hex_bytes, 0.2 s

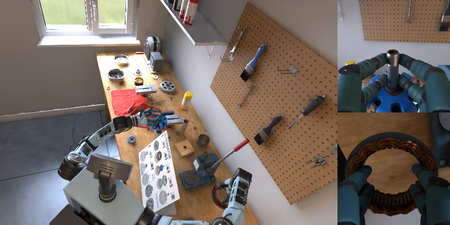R 524 1080 449, 0 100 0, -10 0 100, 60, tips 17 -41 138, 19 35 138, -19 34 139, -19 -40 138. L 111 875 784, 91 0 42, 42 0 -91, 8, tips 18 11 130, 19 -13 131, -19 -14 131, -19 12 130. Base. Camera 1281, 14 72 68, 98 -19 0

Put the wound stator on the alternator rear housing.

9367EA6B6800800800000800800800800800800800800800800800800800800800800800800FFF800800800800800800800800800800800800800800800
